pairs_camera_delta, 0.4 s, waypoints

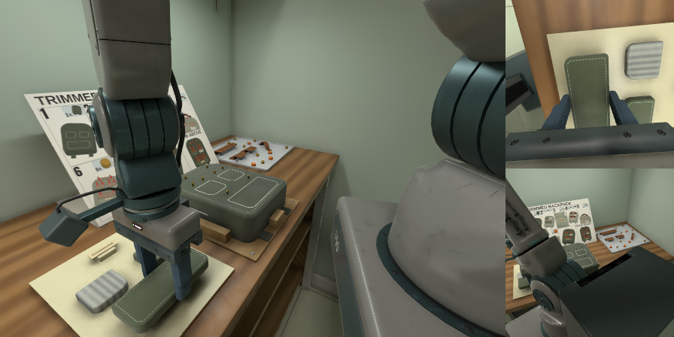R -125 157 327, -2 92 40, -87 -22 44, 57. Base. Camera 324, 3 -92 -40

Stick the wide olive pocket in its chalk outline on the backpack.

position x=+34 y=-76 z=+26 rotation rx=+0.0 ry=+0.1 rz=-0.1 grip=-11
